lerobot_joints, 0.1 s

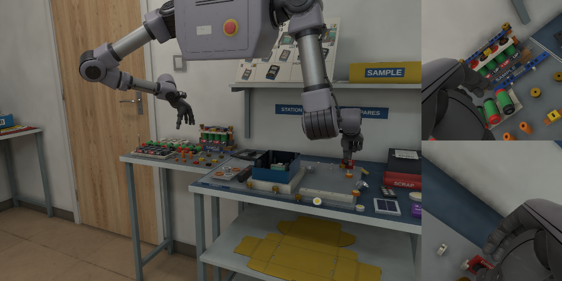R joints -16 13 104 10 -46 4, 411 -336 57, 9 0 -100, 100 1 9, 18, tips 15 31 125, 22 63 125, 5 63 125, -11 40 66, -27 38 60. L joints -53 51 136 0 -46 51, 275 360 178, 0 0 -100, -100 0 0, 96, tips 15 12 123, 26 -105 124, 5 -106 125, -16 -106 122, -40 -102 103. Torso joints 569. Base. Camera -954 -454 451, 85 47 -23, 48 -88 -3
{"right_j1.pos": -15.6, "right_j2.pos": 12.8, "right_j3.pos": 103.9, "right_j4.pos": 9.7, "right_j5.pos": -46.0, "right_j6.pos": 3.8, "right_grip.pos": 18, "right_thumb_x.pos": 15.3, "right_thumb_y.pos": 30.8, "right_thumb_z.pos": 124.5, "right_index_x.pos": 21.9, "right_index_y.pos": 63.5, "right_index_z.pos": 125.2, "right_middle_x.pos": 5.0, "right_middle_y.pos": 63.4, "right_middle_z.pos": 125.4, "right_ring_x.pos": -11.3, "right_ring_y.pos": 39.9, "right_ring_z.pos": 66.3, "right_little_x.pos": -27.1, "right_little_y.pos": 37.8, "right_little_z.pos": 59.8, "left_j1.pos": -52.6, "left_j2.pos": 51.4, "left_j3.pos": 135.7, "left_j4.pos": 0.4, "left_j5.pos": -46.0, "left_j6.pos": 51.1, "left_grip.pos": 100, "left_thumb_x.pos": 15.0, "left_thumb_y.pos": 12.0, "left_thumb_z.pos": 123.1, "left_index_x.pos": 25.9, "left_index_y.pos": -105.4, "left_index_z.pos": 124.4, "left_middle_x.pos": 5.0, "left_middle_y.pos": -106.2, "left_middle_z.pos": 125.3, "left_ring_x.pos": -16.1, "left_ring_y.pos": -106.4, "left_ring_z.pos": 121.7, "left_little_x.pos": -39.7, "left_little_y.pos": -102.0, "left_little_z.pos": 103.2, "t1.pos": 568.8, "forward.pos": 0.0, "left.pos": 0.0, "turn_left.pos": 0.0}

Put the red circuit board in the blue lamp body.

{"right_j1.pos": -15.6, "right_j2.pos": 12.7, "right_j3.pos": 103.7, "right_j4.pos": 9.7, "right_j5.pos": -45.6, "right_j6.pos": 3.7, "right_grip.pos": 18, "right_thumb_x.pos": 15.4, "right_thumb_y.pos": 30.8, "right_thumb_z.pos": 124.6, "right_index_x.pos": 21.8, "right_index_y.pos": 63.7, "right_index_z.pos": 125.2, "right_middle_x.pos": 5.0, "right_middle_y.pos": 63.5, "right_middle_z.pos": 124.9, "right_ring_x.pos": -11.3, "right_ring_y.pos": 39.9, "right_ring_z.pos": 65.6, "right_little_x.pos": -27.0, "right_little_y.pos": 37.9, "right_little_z.pos": 59.1, "left_j1.pos": -52.6, "left_j2.pos": 51.4, "left_j3.pos": 135.7, "left_j4.pos": 0.5, "left_j5.pos": -46.0, "left_j6.pos": 51.1, "left_grip.pos": 100, "left_thumb_x.pos": 15.0, "left_thumb_y.pos": 11.9, "left_thumb_z.pos": 123.1, "left_index_x.pos": 25.9, "left_index_y.pos": -105.4, "left_index_z.pos": 124.4, "left_middle_x.pos": 5.0, "left_middle_y.pos": -106.2, "left_middle_z.pos": 125.3, "left_ring_x.pos": -16.1, "left_ring_y.pos": -106.3, "left_ring_z.pos": 121.7, "left_little_x.pos": -39.7, "left_little_y.pos": -102.0, "left_little_z.pos": 103.2, "t1.pos": 568.8, "forward.pos": 0.0, "left.pos": 0.0, "turn_left.pos": 0.0}
